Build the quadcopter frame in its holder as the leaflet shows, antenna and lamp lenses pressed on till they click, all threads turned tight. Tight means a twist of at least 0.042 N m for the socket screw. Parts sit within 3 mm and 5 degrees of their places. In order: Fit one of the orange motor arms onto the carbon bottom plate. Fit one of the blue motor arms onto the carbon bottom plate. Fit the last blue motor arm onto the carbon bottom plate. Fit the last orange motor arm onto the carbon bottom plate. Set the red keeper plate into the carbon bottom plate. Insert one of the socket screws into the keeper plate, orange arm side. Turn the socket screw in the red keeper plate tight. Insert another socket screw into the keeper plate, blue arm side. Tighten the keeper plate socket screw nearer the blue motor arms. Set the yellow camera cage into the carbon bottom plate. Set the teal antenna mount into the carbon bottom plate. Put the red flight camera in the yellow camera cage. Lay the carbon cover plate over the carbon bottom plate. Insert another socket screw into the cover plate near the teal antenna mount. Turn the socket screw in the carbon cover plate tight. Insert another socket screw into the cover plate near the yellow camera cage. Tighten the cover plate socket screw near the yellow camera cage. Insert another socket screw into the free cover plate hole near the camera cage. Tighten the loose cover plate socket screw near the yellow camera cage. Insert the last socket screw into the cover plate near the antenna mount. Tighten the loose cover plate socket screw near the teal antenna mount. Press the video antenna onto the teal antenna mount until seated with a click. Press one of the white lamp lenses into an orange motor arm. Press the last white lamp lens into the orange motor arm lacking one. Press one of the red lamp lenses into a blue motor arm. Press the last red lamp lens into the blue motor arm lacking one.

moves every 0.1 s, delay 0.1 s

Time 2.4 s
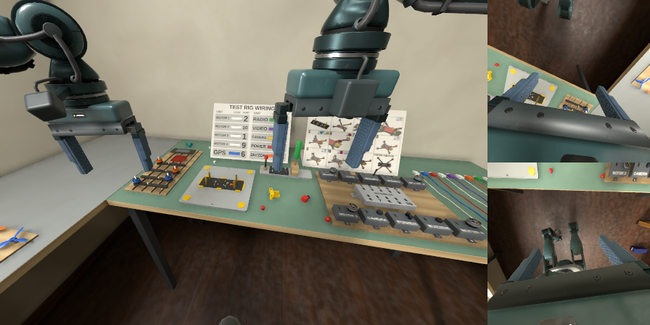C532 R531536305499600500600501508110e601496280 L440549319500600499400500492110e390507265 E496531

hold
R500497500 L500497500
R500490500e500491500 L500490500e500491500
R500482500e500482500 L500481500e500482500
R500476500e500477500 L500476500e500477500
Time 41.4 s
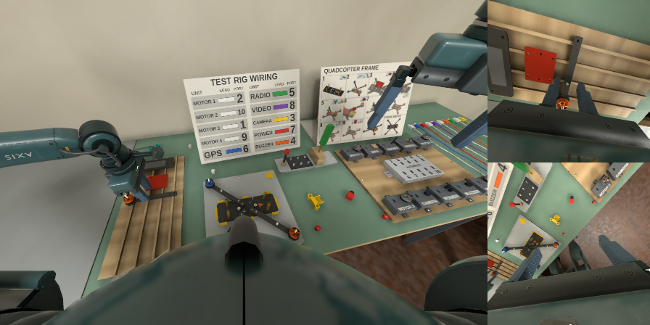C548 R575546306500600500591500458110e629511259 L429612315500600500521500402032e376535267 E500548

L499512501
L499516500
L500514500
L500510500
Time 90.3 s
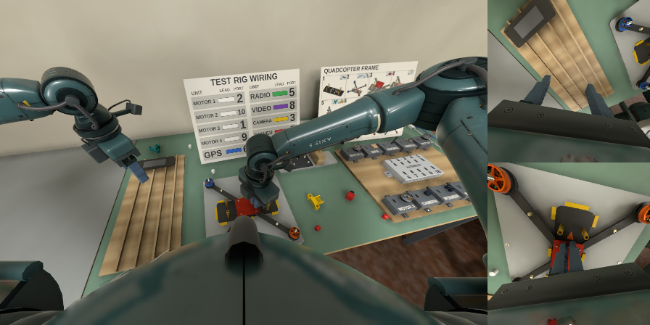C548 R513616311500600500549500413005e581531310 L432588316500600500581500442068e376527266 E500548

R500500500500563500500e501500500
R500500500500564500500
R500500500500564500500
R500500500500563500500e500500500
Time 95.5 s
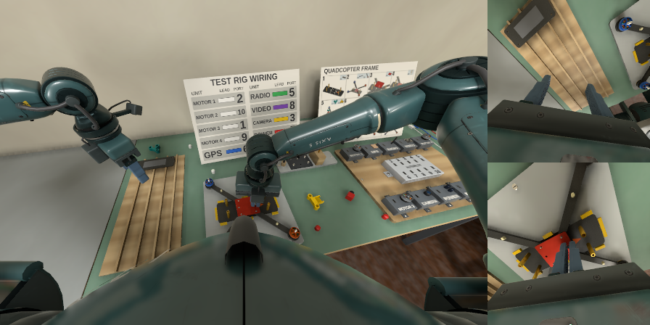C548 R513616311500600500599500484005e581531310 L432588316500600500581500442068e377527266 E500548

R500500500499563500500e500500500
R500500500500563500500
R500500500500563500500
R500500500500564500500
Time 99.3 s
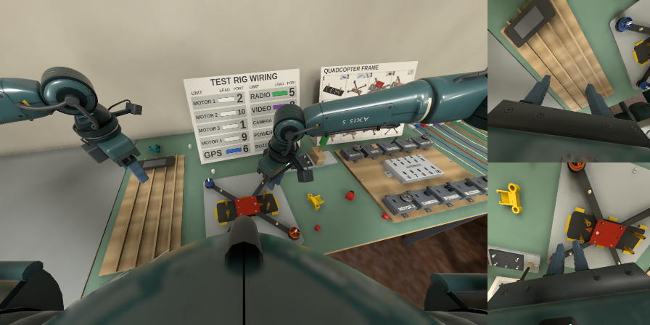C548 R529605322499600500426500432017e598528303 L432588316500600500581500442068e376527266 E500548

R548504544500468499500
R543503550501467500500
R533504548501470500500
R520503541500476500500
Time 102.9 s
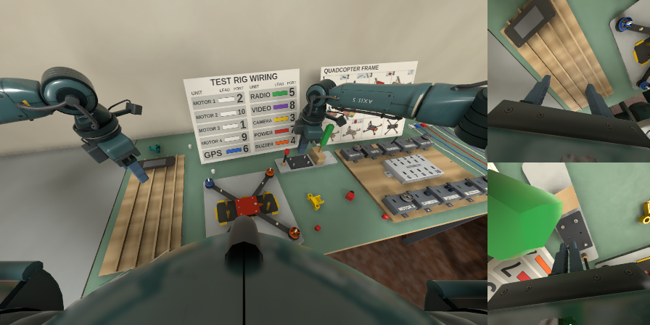C548 R556606361499600500501500400005e601534302 L432588316500600500581500442068e377527266 E500548

R495470496500494500500
R486476487499479500500
R474485476499461500500
R467496470500451500500
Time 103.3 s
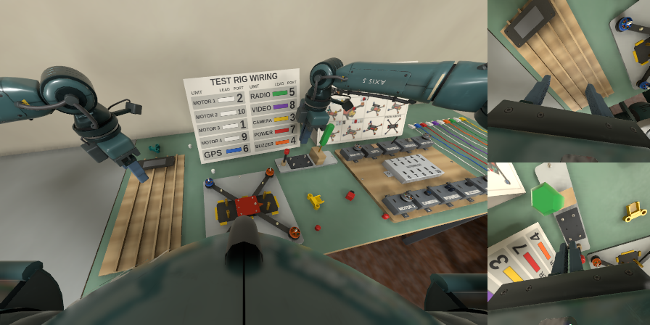C548 R554594358500600500515500401005e601528301 L432588316500600500581500442068e376527266 E500548

R466505468500449500500
R466509468499450500500
R466509468499449500500e490500506
R466509469500449501500
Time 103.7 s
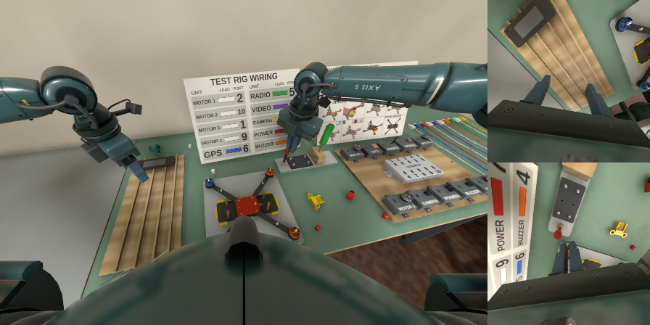C548 R540594345500600500576500435005e600528302 L432588316500600500581500442068e376527266 E500548

R466509469500450501500
R466509469500450500500
R466508469500450500500
R466509469500449500500
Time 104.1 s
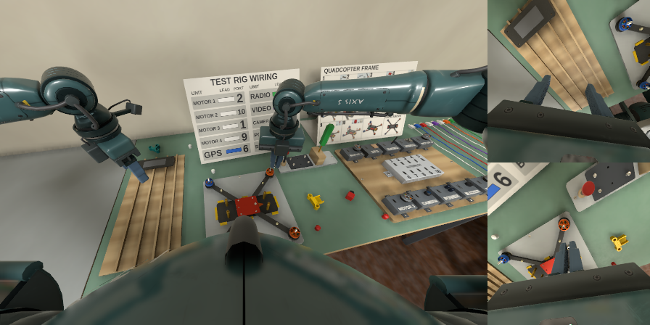C548 R526598332500600501600500503005e594529305 L432588316500600500581500442068e377527266 E500548

R466509468499448500500e476502510
R467509469499449500500
R466509469500449500500
R467511469500450500500
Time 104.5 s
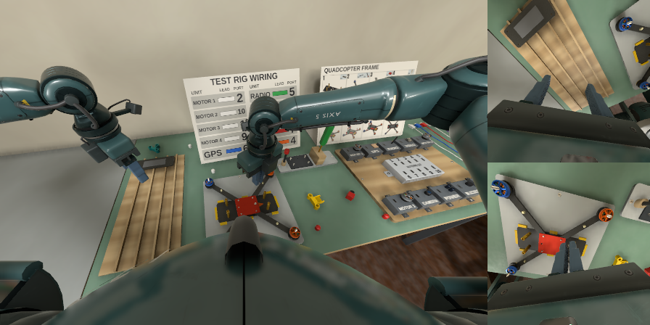C548 R512602319500600500573500569005e584531309 L432588316500600500581500442068e377527266 E500548

R470512472500455500500
R480518480500469500500
R490522491500485501500
R497516497
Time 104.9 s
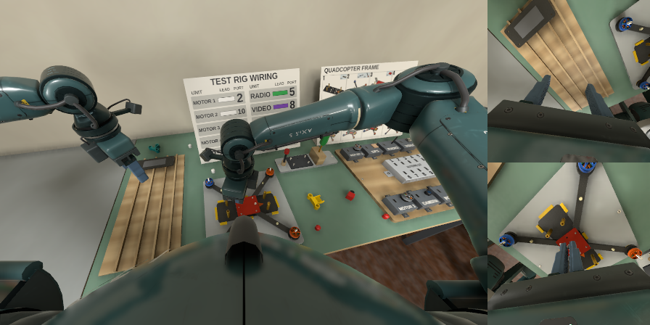C548 R500607308501600501519499598005e573535313 L432588316500600500581500442068e377527266 E500548

R500506500
hold
hold
hold
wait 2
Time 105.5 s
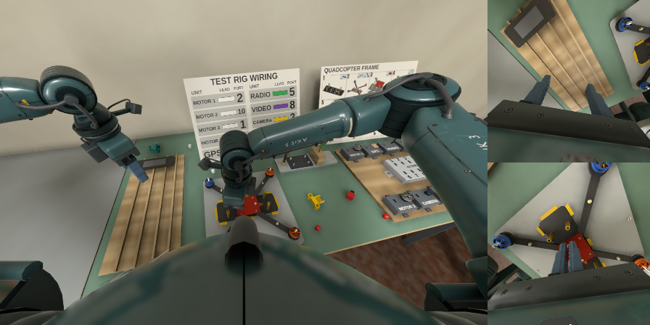C548 R499611308500600500516500599005e572537313 L432588316500600500581500442068e377527266 E500548

R500501500
R501503501
R501505501
R501506501
R501506500
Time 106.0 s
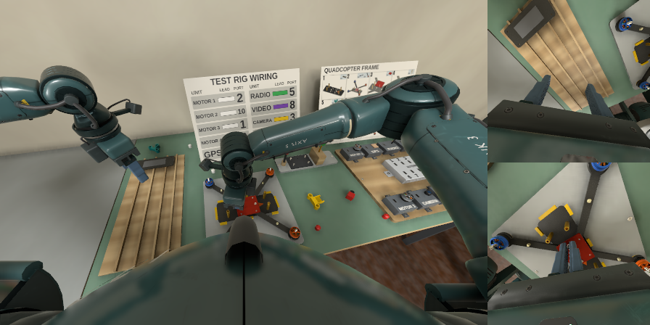C548 R500613308500600500516500599005e572538313 L432588316500600500581500442068e377527266 E500548

R500506500
R500506500
R500504500
hold
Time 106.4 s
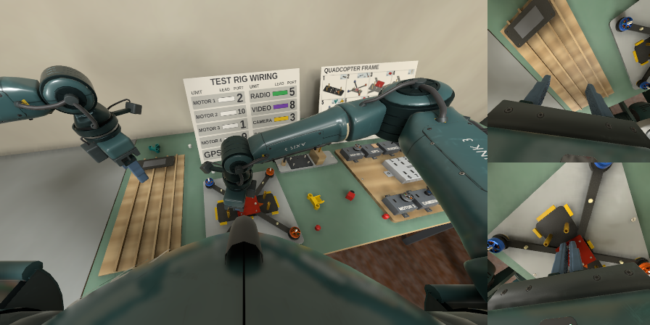C548 R500615308500600500516500599005e572539313 L432588316500600500581500442068e377527266 E500548

R500500500
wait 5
R500500500500525500500
R500500500500549500500
R500500500500561500500
R500500500500562500500
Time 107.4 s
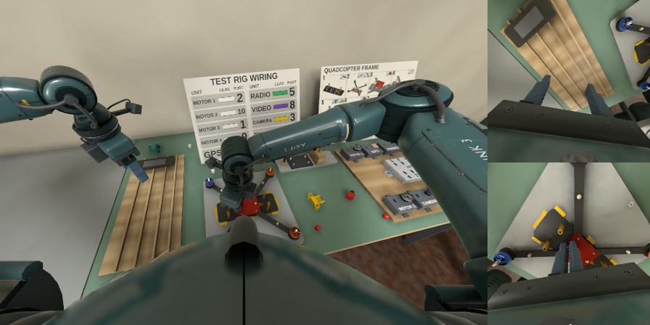C548 R500615308500600500547500588005e572540313 L432588316500600500581500442068e377527266 E500548

R500500500500562500500
R500500500500562500500e500503500
R500500500500563500500
R500500499500562500500
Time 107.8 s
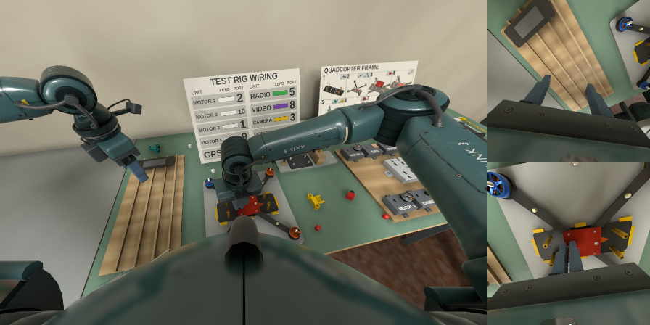C548 R500615308500600501598500519005e572542313 L432588316500600500581500442068e377527266 E500548

R500500500500562500500
R500500500500563500500e501502500
R500500500500563500500
R500500500500562500500
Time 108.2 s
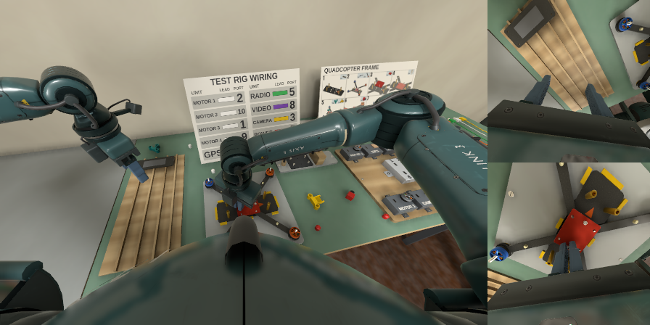C548 R500615308501600501577500436005e572543313 L432588316500600500581500442068e377527266 E500548

R499500500500563501500
R499500500500562501500
R499500500500563500500e501502500
R499500500500562500500
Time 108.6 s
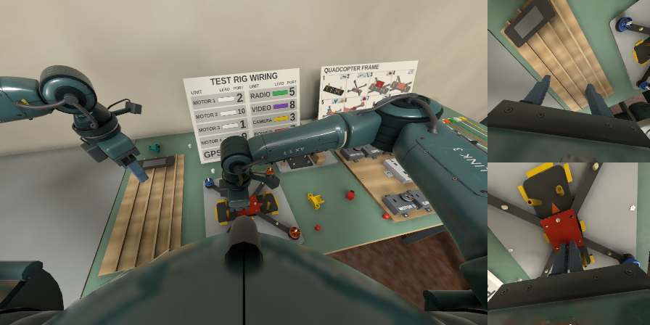C548 R500615308501600500499500400005e573546312 L432588316500600500581500442068e376527266 E500548

R499500500500562500500
R499500500500563501500
R499500500500562501500
R500500500500561500500
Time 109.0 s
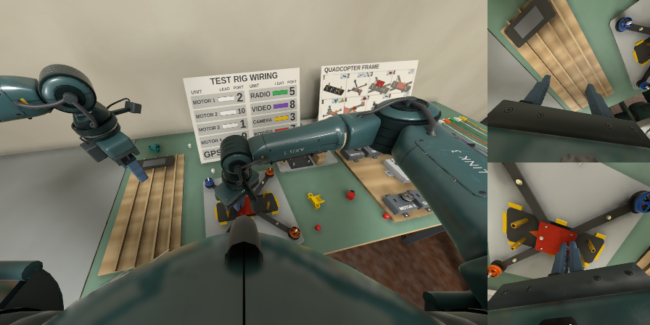C548 R500615308500600500421500438005e573547312 L432587316500600500581500442068e376527266 E500548

R500500501500563500500
R500500501500563500500
R500500501500562500500
R500500501500563500500e501505499
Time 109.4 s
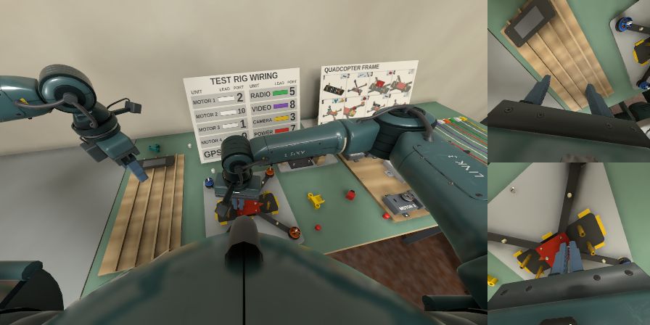C548 R500615308500600500402500521005e574550312 L432587316500600500581500442068e377527266 E500548

R500500501500563500500
R500500501500558500500
R500500501500538500500
hold
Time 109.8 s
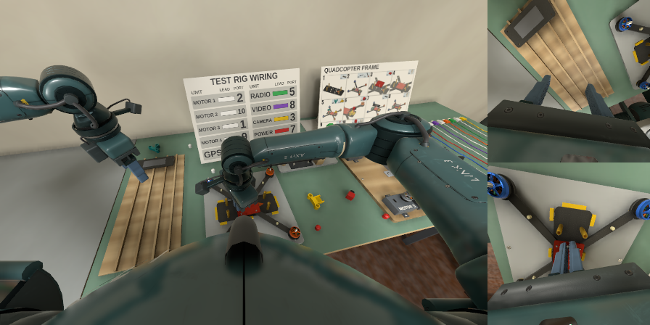C548 R500615308500600500453500588005e575554311 L432588316500600500581500442068e377527266 E500548

hold
hold
R500500500500475500510
R500500500500450500507
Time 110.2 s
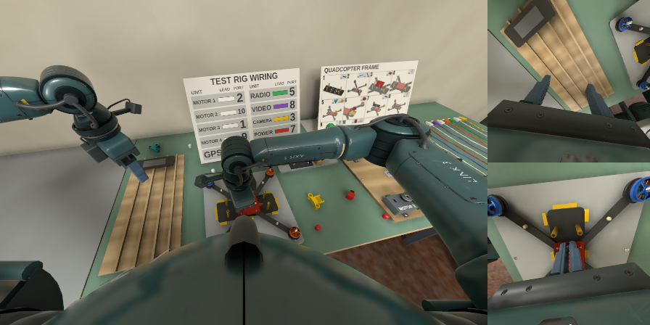C548 R500615308500600500465500594005e575554311 L432588316500600500581500442068e377527266 E500548

R500500500500438500500
R500500500500438500500
R500500500501437500500e498488502
R500500500501437500500
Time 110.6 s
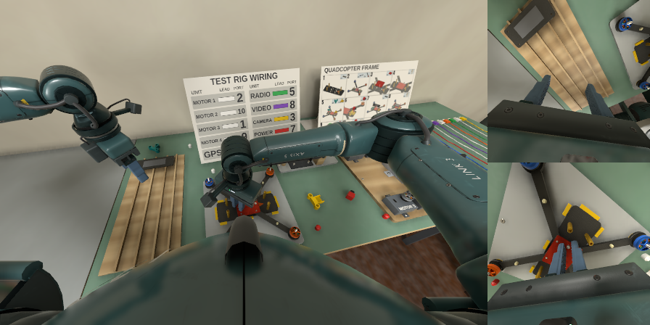C548 R500615308500600500410500543012e574552312 L432588316500600500581500442068e377527266 E500548

R500500500500437500500
R500500500500437500500
R501500500500437500500
R500500500500437500500
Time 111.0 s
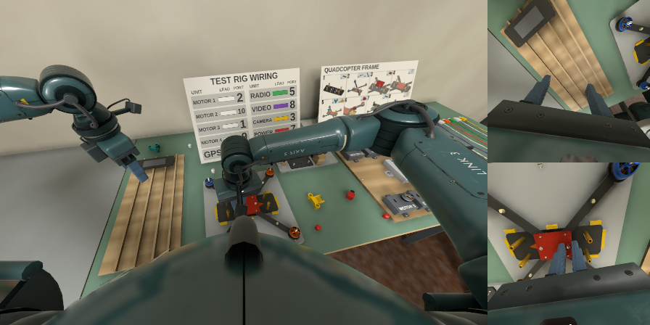C548 R500615308500600500410500456012e574548312 L432587316500600500581500442068e377527266 E500548

R500500500500437500500
R500500500501437500500
R500500500501437500500
R500500500500437500500
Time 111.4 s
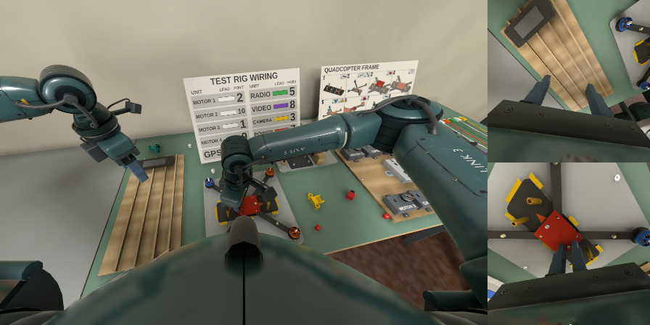C548 R500615308500600500478500402012e573546312 L432587316500600500581500442068e377527266 E500548

R500500500500437500500
R500500500500438500500
R500500500500438500500e498491501
R500500500500438500500 Le500499500
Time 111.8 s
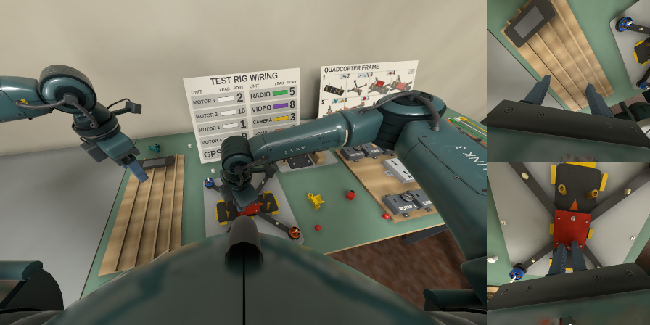C548 R500615308500600500563500422012e573544313 L432587316500600500581500442068e377527266 E500548

R500500500500437500500
R500499500500437500500
R500501500500437500500
R500500500500437500500
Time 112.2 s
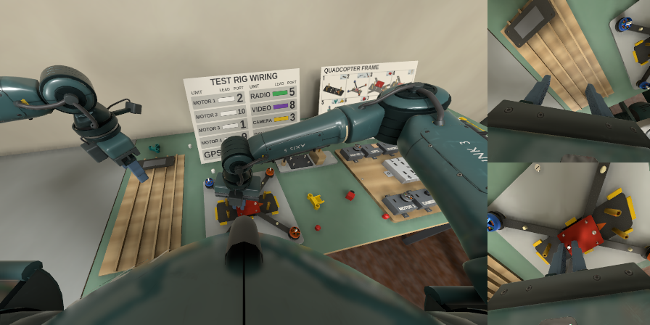C548 R500615308500600500600500499012e572541313 L432588316500600500581500442068e377527266 E500548

R500500500500437500500
R500500500501438500500
R500500500501437500500
R500500500500445500488
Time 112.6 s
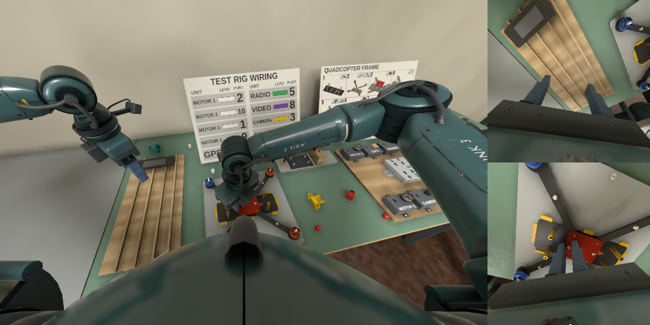C548 R500615308500600500564500577012e572540313 L432588316500600500581500442068e377527266 E500548

R500500500500487500500
R500500500500532500500
R500500500500558500500
R500500500500563500500
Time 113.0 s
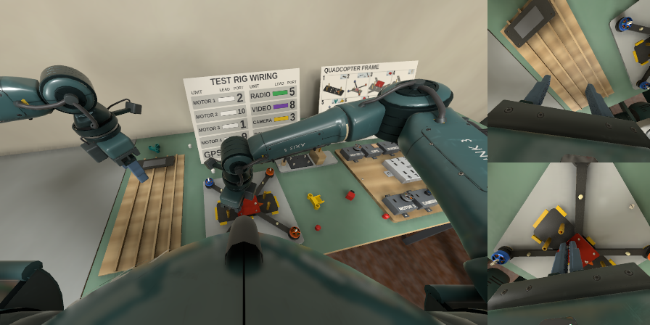C548 R500615308500600500544500590005e572540313 L432588316500600500581500442068e377527266 E500548

R500500500500563500500
R500500500499564500500e501501500
R500500500499564500500
R500500500500564500500
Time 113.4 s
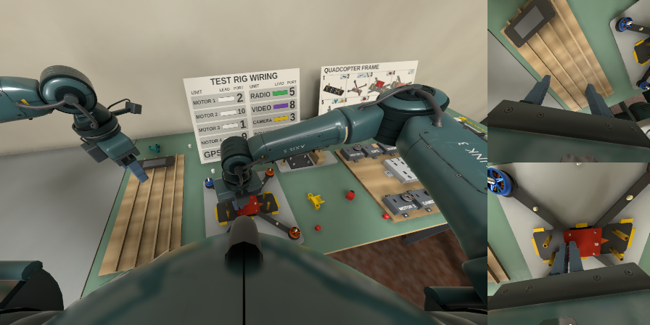C548 R500615308500600500598500522005e572542313 L432588316500600500581500442068e377527266 E500548

R500500500500563500500
R500500500500562500500
R500500500500563500500
R500500500500563500500
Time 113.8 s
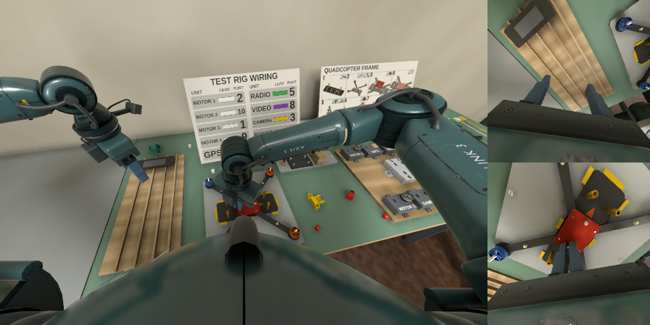C548 R500615308500600500578500437005e573543313 L432588316500600500581500442068e377527266 E500548

R500500500500563500500e501502500
R500500500500563500500
R499500500500563500500
R499500500500563500500
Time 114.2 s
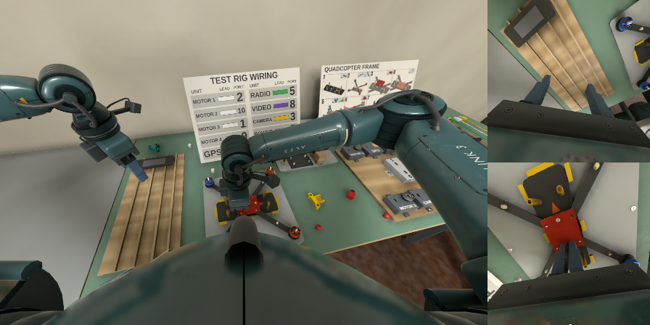C548 R500614308500600500499500400005e573544313 L432587316500600500581500442068e377527266 E500548

R499500501500563500500
R500500501500563500500
R500500501500563500500
R500500501500563500500
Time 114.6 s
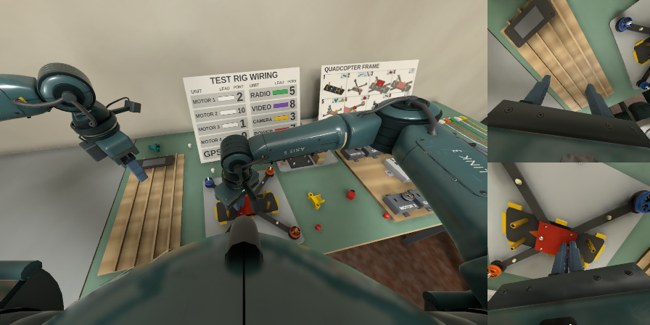C548 R500615308500600500421500438005e574547312 L432587316500600500581500442068e377527266 E500548

R500500501500564500500
R500500501500563500500
R500500501500563500500e501503499
R500500501500564500500
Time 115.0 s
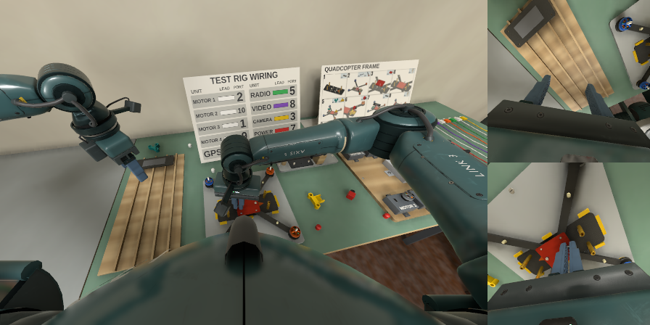C548 R500615308500600500405500533005e574550312 L432587316500600500581500442068e377526266 E500548

R500500501500564500500
R500500501500559500500
R500500501500538500500
hold
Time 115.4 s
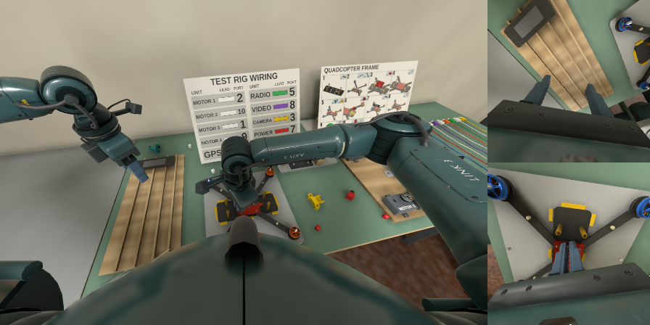C548 R500616308500600500455500589005e575554311 L432588316500600500581500442068e377527266 E500548

hold
R500500501500500500500
hold
R500500501500496500510
R500500501501475500507
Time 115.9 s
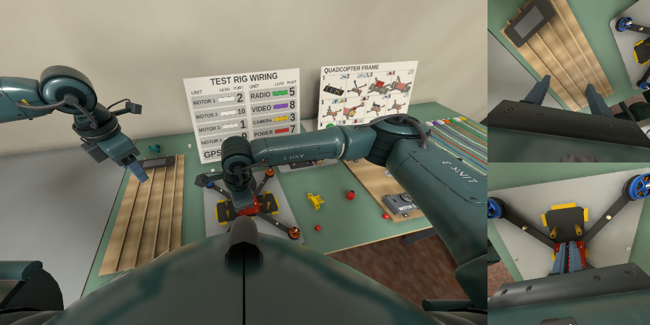C548 R500616308500600500468500595005e575554311 L432588316500600500581500442068e377527266 E500548

R500500500501451500500
R500500499500439500500
R500500499500437499500
R500500500500437500500
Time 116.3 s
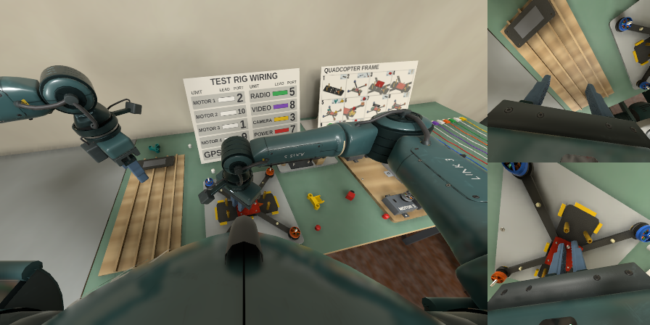C548 R500615308500600500416500554012e574552312 L432588316500600500581500442068e377527266 E500548

R500500500500437500500
R501500500500437500500
R500500500500437500500e498491501
R500500500500437500500
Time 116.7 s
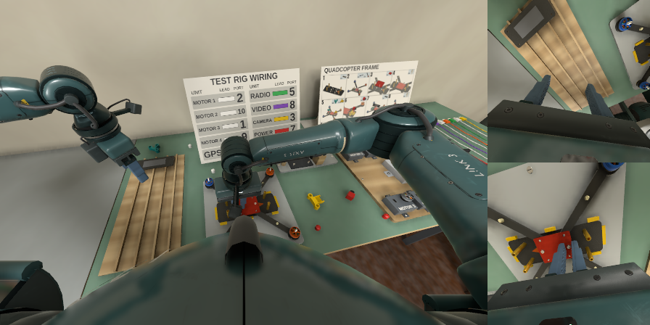C548 R500616308500600500405500468012e574549312 L432588316500600500581500442068e377527266 E500548

R500500500501437500500
R500501499500437500500
R500499500500437500500
R500499501500437500500
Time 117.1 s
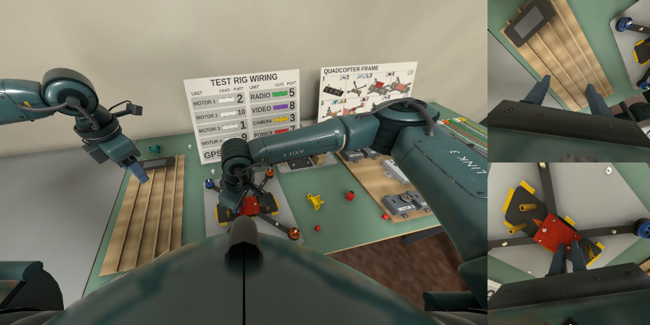C548 R500616308500600500466500406012e573547312 L432589316500600500581500442068e377527266 E500548

R500500500500437500500
R500501500500437500500
R500500500500438500500
R500499500500438500500
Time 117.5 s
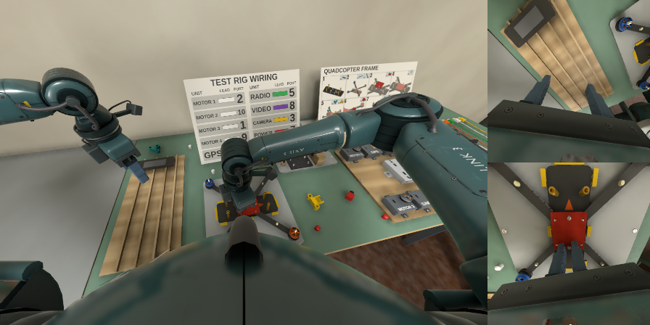C548 R500616308500600500552500415012e573545313 L432588316500600500581500442068e377527266 E500548

R500500500500437500500
R500500500500437500500
R500500500500436500500
R500500500500437500500
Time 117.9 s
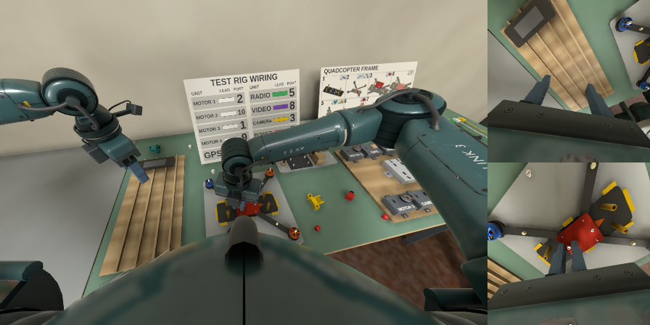C548 R500616308500600500599500487012e573543313 L432588316500600500581500442068e377527266 E500548

R500500500500438500500
R500500500500437500500
R500500500500437500500
R500500500500437500500
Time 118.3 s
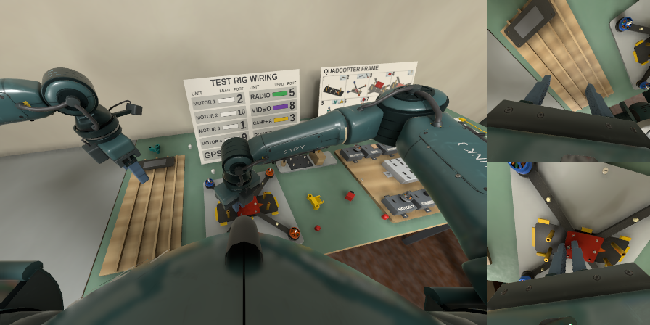C548 R500616308500600500572500569012e572542313 L432588316500600500581500442068e377527266 E500548

R500500500500445500488
R500500500500487500500
R500500500500532500500e500499501
R500500500500558500500
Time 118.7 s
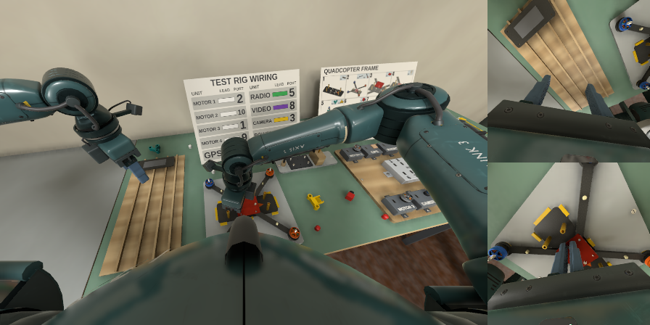C548 R500616308500600500535500594006e572541313 L432588316500600500581500442068e377527266 E500548

R500500500500562500500
R500500500500564500500
R500500500500564500500
R500500500500562500500e500502500
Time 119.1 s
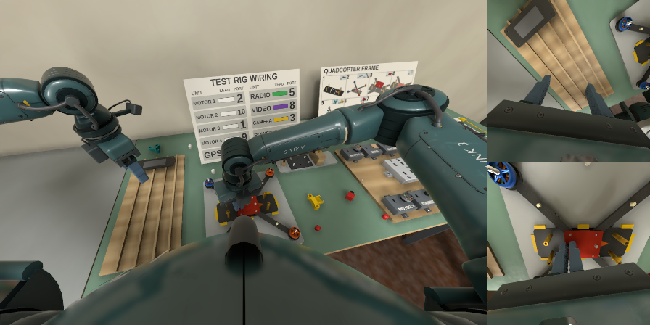C548 R500616308500600500595500531005e572542313 L432588316500600500581500442068e377527266 E500548

R500500500500562500500
R500500500499562500500
R500500500499563500500
R500500500500563500500
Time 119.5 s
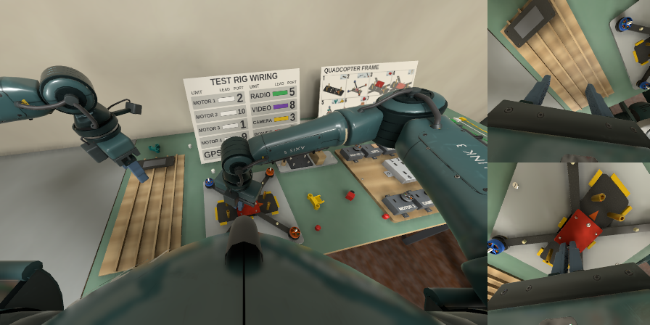C548 R500616308500600500585500447005e573543313 L432588316500600500581500442068e377527266 E500548

R500500500500564500500e500501500
R500500500500564500500
R500500500500563500500
R500500500500563500500
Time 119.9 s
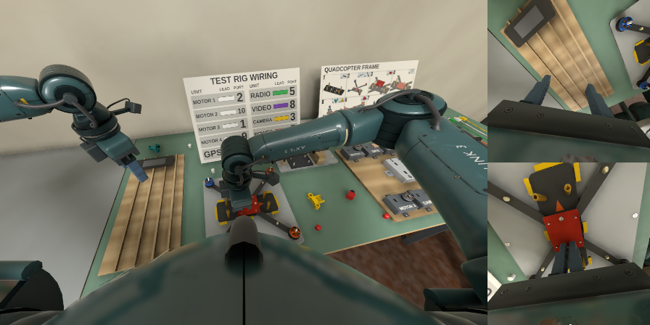C548 R500615308500600500510500401005e573544313 L432587316500600500581500442068e377527266 E500548

R500500500500563500500
R500500500500563500500
R500500500500563500500
R500500500500563500500
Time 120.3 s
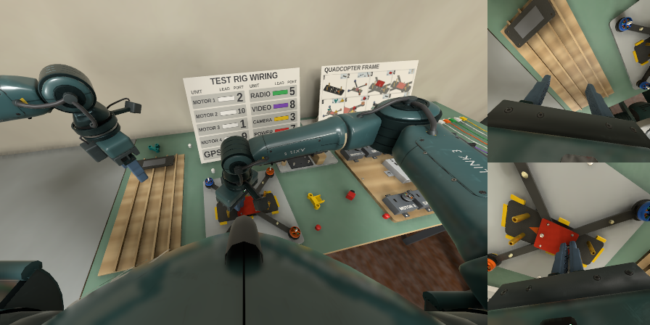C548 R500615308500600500429500430005e573546312 L432587316500600500581500442068e377527266 E500548

R500500500500563500500e501505499
R500500501500563500500
R500500501500563501500
R500500501500563501500e502506499
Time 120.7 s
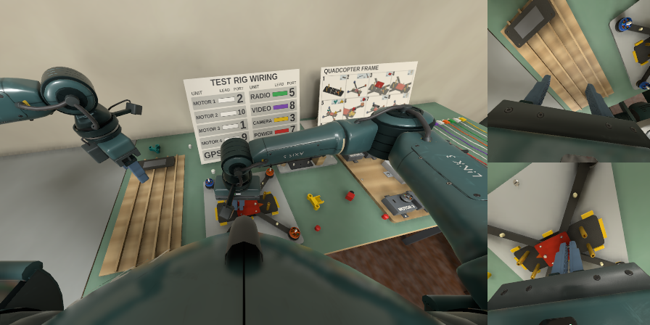C548 R500616308500600500403500524005e574551312 L432588316500600500581500442068e377527266 E500548

R500500500500562500500
R500500500499563500500
R500500500499559500500
R500500500500538500500
